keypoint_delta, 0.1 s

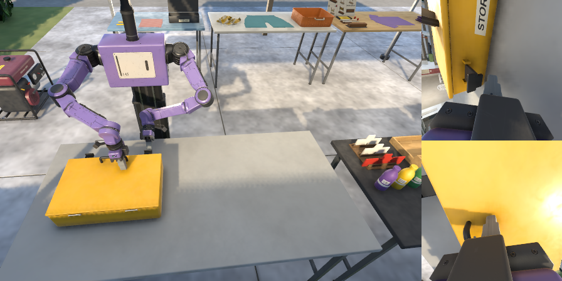R -391 875 702, 8 99 -13, 10 -14 -98, 0. L -311 956 866, 8 64 -76, -7 77 64, 0. Base. Camera 999, 2 70 71, 100 -3 0

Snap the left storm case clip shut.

R501509499500501504501500495 L500500499500504504500497498 B500500500
